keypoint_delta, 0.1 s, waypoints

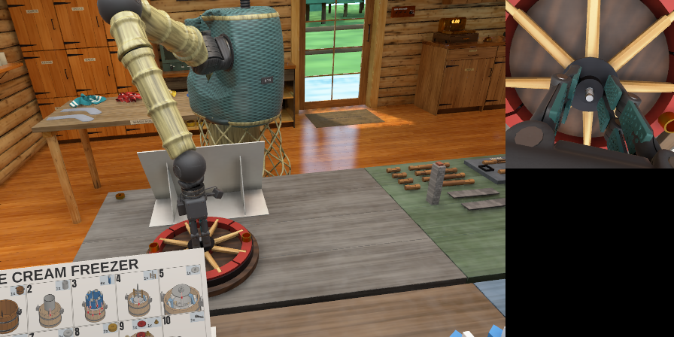R -184 623 860, 1 100 0, 25 0 -97, 35. Base. Camera 696, -2 43 90, 100 5 0

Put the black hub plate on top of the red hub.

R501498499496499511501499491 B500500500
